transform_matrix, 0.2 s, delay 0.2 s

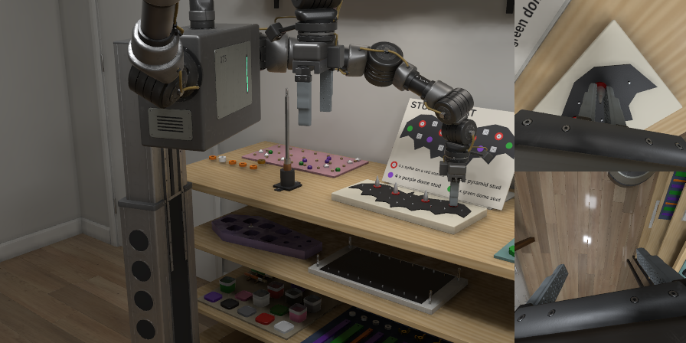R 476 -416 450, 0 0 -100, 0 100 0, 110. L 649 363 45, 0 0 -100, 16 -99 0, 13. Base. Camera 804 -1465 679, -37 88 -29, 92 38 -2
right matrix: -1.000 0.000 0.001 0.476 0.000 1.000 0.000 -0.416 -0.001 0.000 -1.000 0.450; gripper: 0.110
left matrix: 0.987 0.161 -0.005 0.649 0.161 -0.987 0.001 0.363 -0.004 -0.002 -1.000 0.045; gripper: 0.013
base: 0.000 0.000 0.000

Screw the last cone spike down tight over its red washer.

right matrix: -1.000 0.001 0.000 0.477 0.001 1.000 0.000 -0.416 0.000 0.000 -1.000 0.450
left matrix: 0.745 -0.667 -0.002 0.651 -0.667 -0.745 0.001 0.362 -0.002 0.001 -1.000 0.046; gripper: 0.000
